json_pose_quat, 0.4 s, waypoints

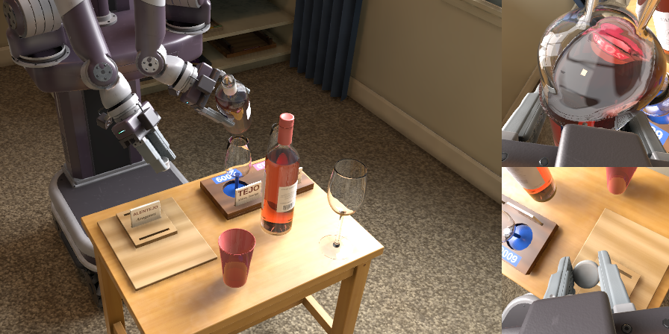R 440 -64 673, 48 36 -80, 61 -79 1, 30. L 367 159 705, 44 73 -52, 35 -68 -64, 76. Base. Camera 1357 -474 1416, -66 46 -60, 54 84 5
{"right": {"position": [0.440, -0.064, 0.673], "rotation": [0.099, -0.897, -0.308, -0.301], "gripper": 0.030}, "left": {"position": [0.367, 0.159, 0.705], "rotation": [0.394, -0.870, -0.073, -0.288], "gripper": 0.076}, "base": [0.000, 0.000, 0.000]}

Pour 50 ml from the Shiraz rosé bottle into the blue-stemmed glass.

{"right": {"position": [0.421, -0.026, 0.681], "rotation": [0.120, -0.875, -0.356, -0.306], "gripper": 0.025}, "left": {"position": [0.329, 0.215, 0.631], "rotation": [0.426, -0.872, -0.025, -0.241], "gripper": 0.066}}
